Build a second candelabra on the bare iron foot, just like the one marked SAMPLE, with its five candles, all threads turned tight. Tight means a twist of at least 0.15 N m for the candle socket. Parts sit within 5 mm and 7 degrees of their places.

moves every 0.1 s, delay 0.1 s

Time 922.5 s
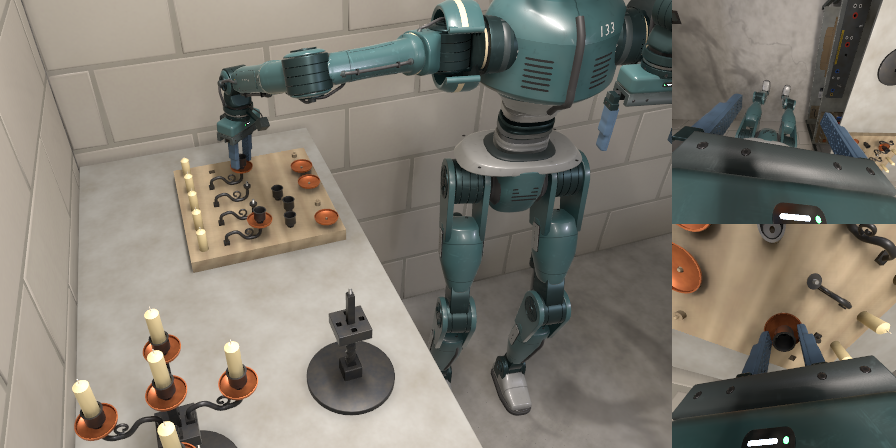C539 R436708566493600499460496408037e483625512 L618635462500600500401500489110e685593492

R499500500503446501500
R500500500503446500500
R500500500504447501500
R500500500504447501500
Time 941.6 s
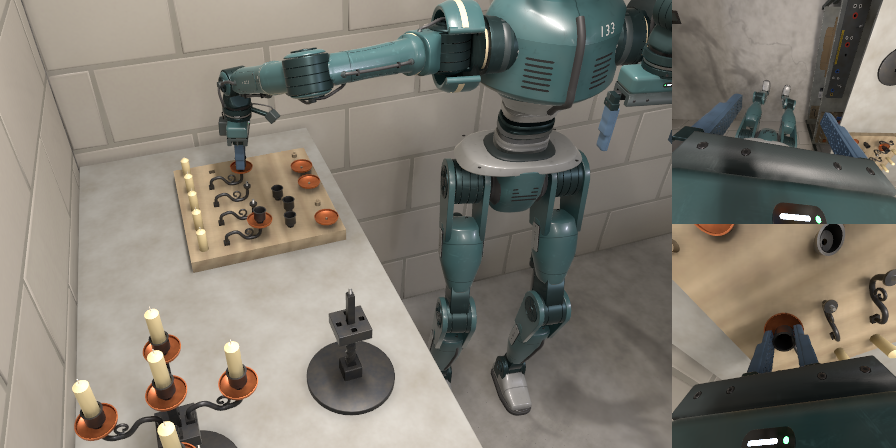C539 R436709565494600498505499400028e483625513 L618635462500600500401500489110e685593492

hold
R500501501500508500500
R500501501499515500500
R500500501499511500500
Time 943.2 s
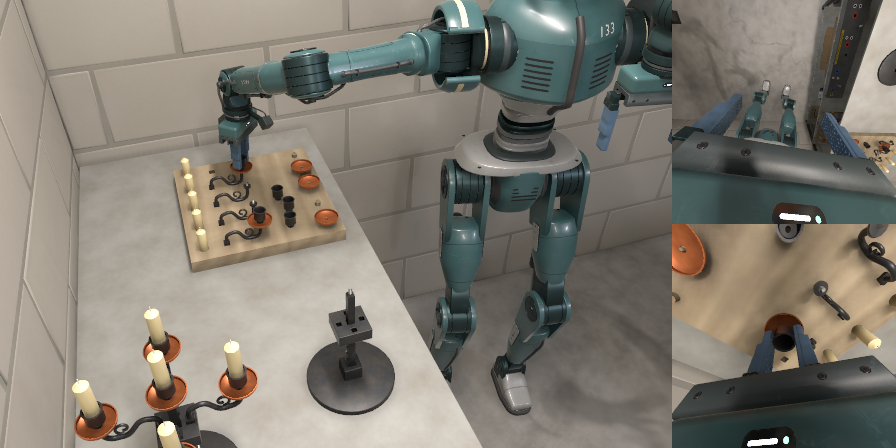C539 R436709565494600499465497406028e483625513 L618635462500600500401500489110e685593492

R500501501
hold
R500500500501501500539
hold
hold
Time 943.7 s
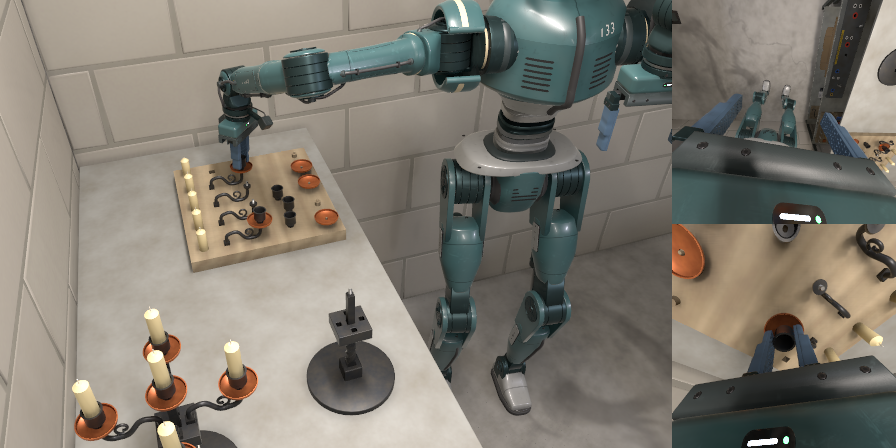C539 R436709566494600499464497407031e483625513 L618635462500600500401500489110e685593492

hold
hold
hold
R500498500
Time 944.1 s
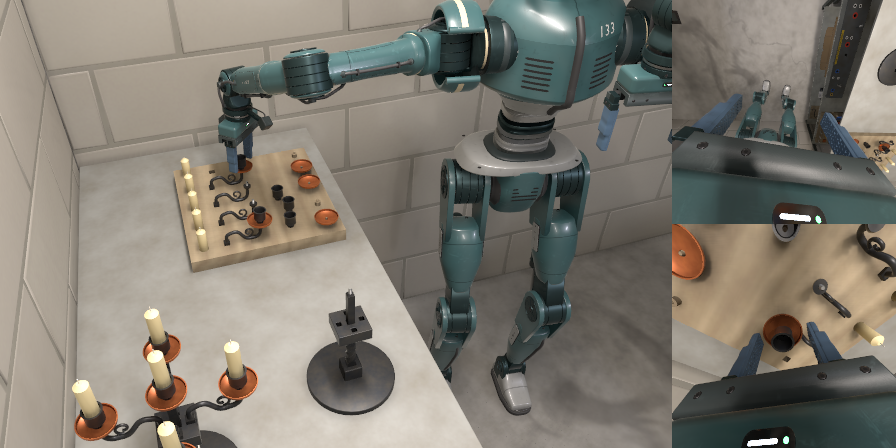C539 R436709566494600499463497407066e483625512 L618635462500600500401500489110e685593492

R501487500
R504477500500498500500
R516485498500485499500
R529499495500471499500
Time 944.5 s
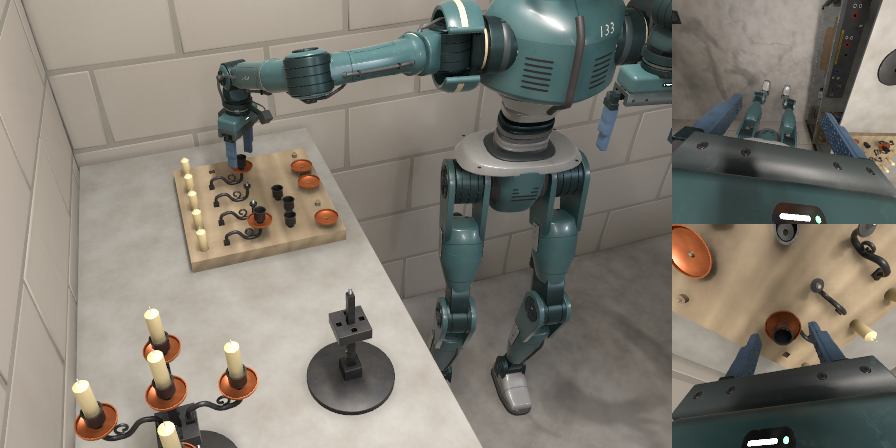C539 R437703566494600499464497407066e484624511 L618635462500600500401500489110e685593492

R538506493500462498500
R544507493501456498500e512497482
R546508493502454498500e513498481
R545508493502454498500e513499482
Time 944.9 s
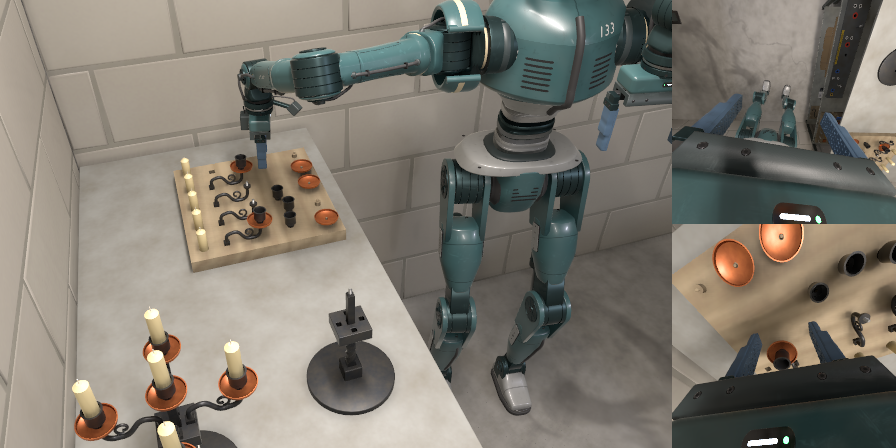C539 R453705563497600497518498402066e489622504 L618635462500600500401500489110e685593492

R544507494502455499500
R540506495502458499500
R532505495501467499500
R522504497501477499500
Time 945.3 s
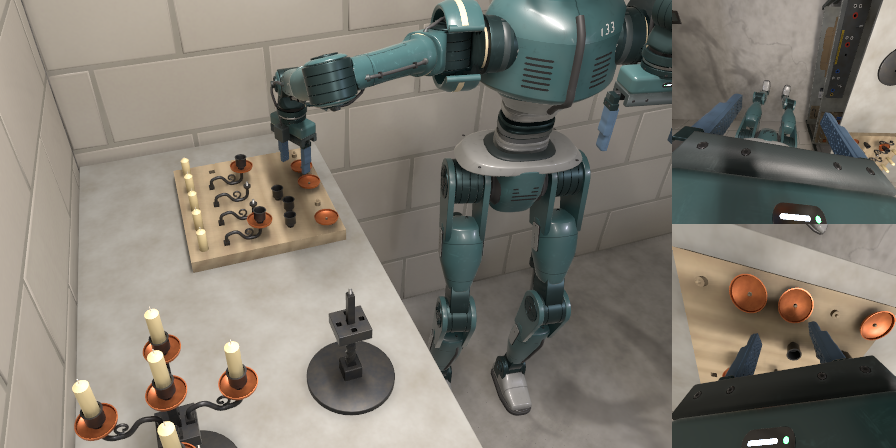C539 R472708560499600500576500435066e494621496 L618635462500600500401500489110e685593492

R511502498501488500500
R503500499500496500500
R501500500
hold
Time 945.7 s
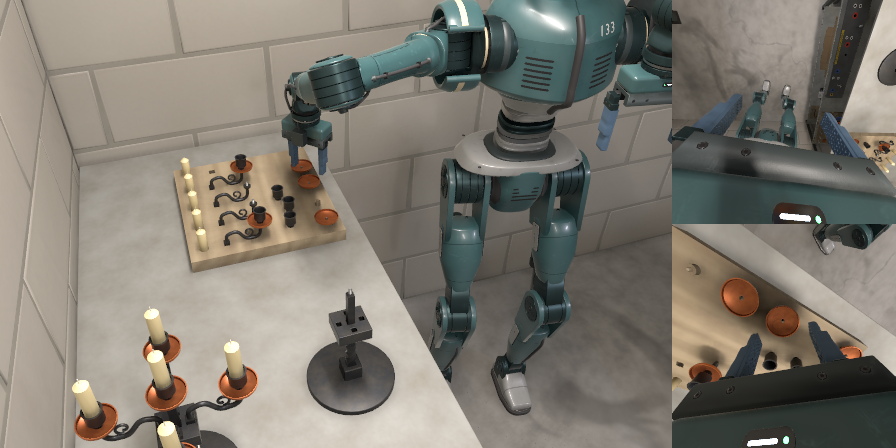C539 R478709559499600501588501453066e496621494 L618635462500600500401500489110e685593492

hold
hold
hold
R499507501
R498515502500499500500
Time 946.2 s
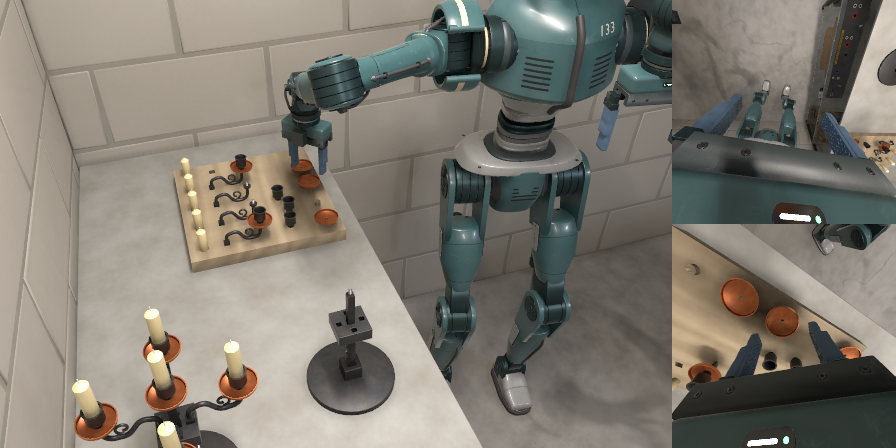C539 R478709559500600500588500453066e496621494 L618635462500600500401500489110e685593492

R499518502
R499518500
R500516500
R500514500
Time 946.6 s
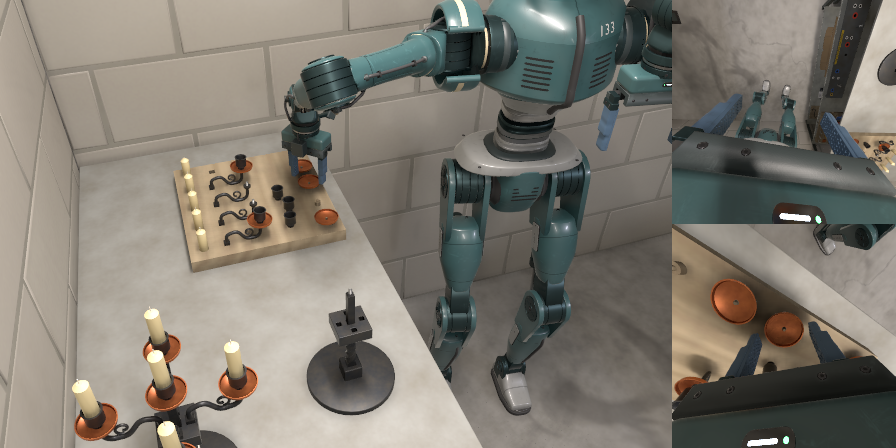C539 R478717560500600500589500454066e493623497 L618635462500600500401500489110e685593492

R500508500
hold
hold
R500500500500500500460
R500500500500500500460
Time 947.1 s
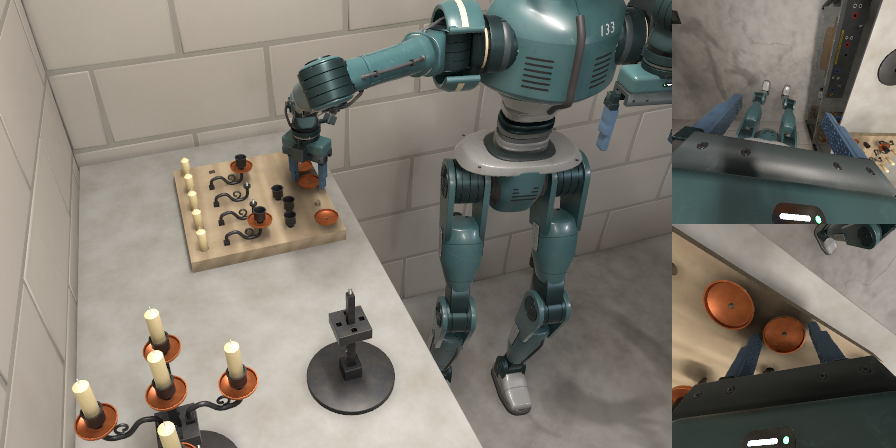C539 R478720560500600500589500454066e492624499 L618635462500600500401500489110e685593492

R500500500500500500460
R500500500500500500460
R500500500500500500490
R500500500500500500490
R500500500500500500490
hold
R500498500
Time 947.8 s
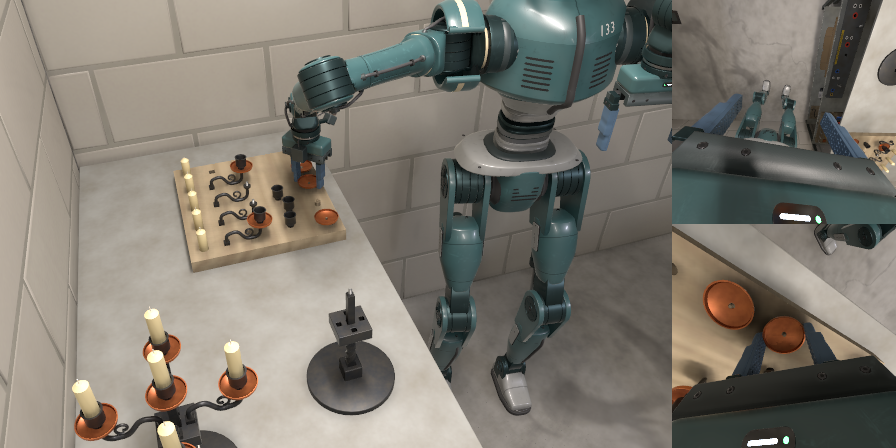C539 R478720560500600500589500454054e492624499 L618635462500600500401500489110e685593492

R500492500
R500485499500498500500
R495479495500485500500
R489478489501470501500
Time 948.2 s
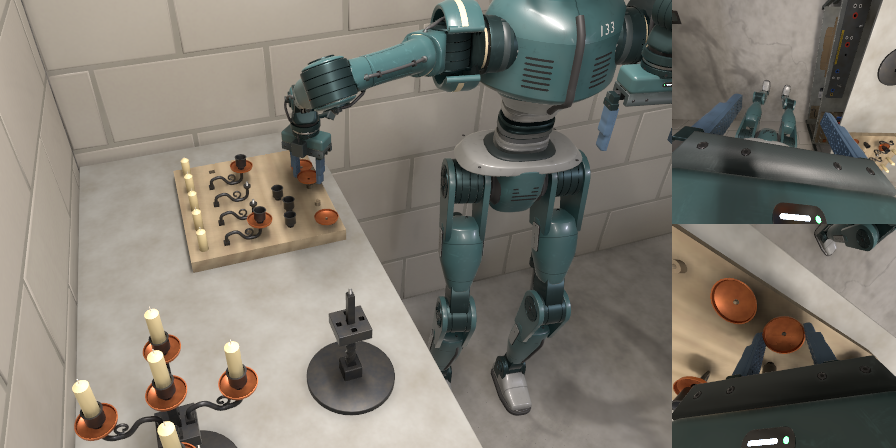C539 R477715559500600500591500458054e493623497 L618635462500600500401500489110e685593492

R483484482502459501500
R477491476502453501500
R474495473501451502500
R475496473500452502500
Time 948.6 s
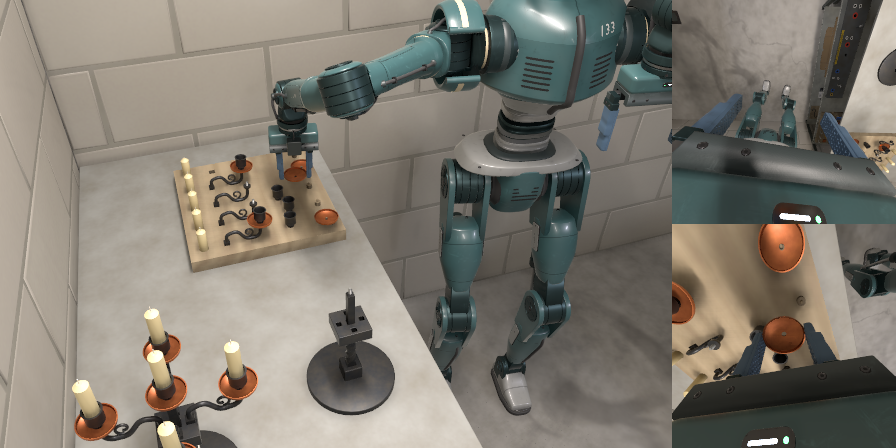C539 R469709551498600502598502520054e501622490 L618635462500600500401500489110e685593492

R475495473500451502500
R477495475500454502500e509504492
R482497480500465502500e507505494
R487498486500475502500
